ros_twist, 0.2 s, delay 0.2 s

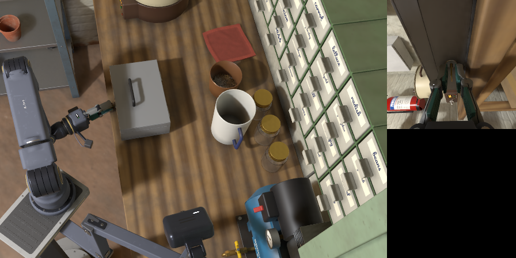R 469 82 911, 91 -41 0, 0 0 -100, 11. Camera -86 -481 2393, 40 17 -90, 55 -83 9

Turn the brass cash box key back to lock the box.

twist: {linear: {x: 0.000, y: 0.000, z: 0.000}, angular: {x: 0.00, y: 0.00, z: 0.00}}
gripper: {position: 0.000}
